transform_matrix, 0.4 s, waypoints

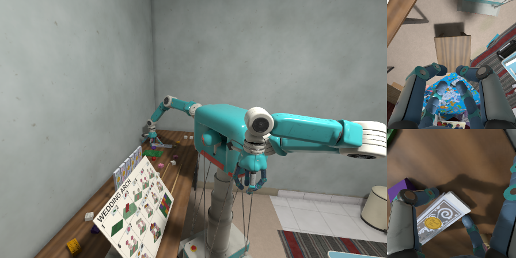R 213 -763 14, 1 0 -100, -59 -80 0, 54, tips 0 -33 123, 96 0 109, 0 34 123, -92 0 112. L 285 411 359, 0 0 -100, -62 -79 0, 23, tips 0 18 123, 18 0 123, 0 -18 123, -18 0 123. Base. Camera 680 721 710, -49 -80 -33, -86 51 3
right matrix: 0.804 -0.595 0.008 0.213 -0.595 -0.804 -0.001 -0.763 0.007 -0.004 -1.000 0.014; gripper: 0.054; thumb: 0.000 -0.033 0.123; index: 0.096 0.000 0.109; middle: 0.000 0.034 0.123; ring: -0.092 0.000 0.112
left matrix: 0.786 -0.619 -0.001 0.285 -0.619 -0.786 0.004 0.411 -0.003 -0.002 -1.000 0.359; gripper: 0.023; thumb: 0.000 0.018 0.123; index: 0.018 0.000 0.123; middle: 0.000 -0.018 0.123; ring: -0.018 0.000 0.123
base: 0.000 0.000 0.000

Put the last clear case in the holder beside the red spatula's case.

right matrix: 0.804 -0.595 0.008 0.213 -0.595 -0.804 -0.002 -0.764 0.008 -0.003 -1.000 0.014; gripper: 0.044; thumb: 0.000 -0.028 0.123; index: 0.095 0.000 0.109; middle: 0.000 0.029 0.123; ring: -0.096 0.000 0.109
left matrix: 0.785 -0.619 -0.001 0.285 -0.619 -0.785 0.004 0.411 -0.003 -0.002 -1.000 0.359; thumb: 0.000 0.019 0.123; index: 0.018 0.000 0.124
